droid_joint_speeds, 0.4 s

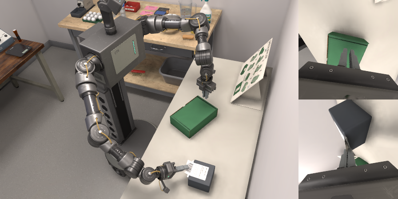R joints 63 39 -93 49 6 44 -6, 731 -289 87, 54 80 -25, -32 -8 -94, 0. L joints 102 16 -115 82 -69 14 55, 590 160 144, 2 -1 -100, 98 -21 2, 9. Torso joints 794. Base. Camera 1085 -848 1292, -48 50 -72, 79 61 -11

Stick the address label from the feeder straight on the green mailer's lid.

[0.25, 0.20, -0.10, 0.41, -0.24, -0.21, 0.10, 1.00, 0.01, 0.02, 0.01, 0.04, 0.00, -0.02, 0.02, 0.91, 0.001, 0.000, 0.000, 0.000]
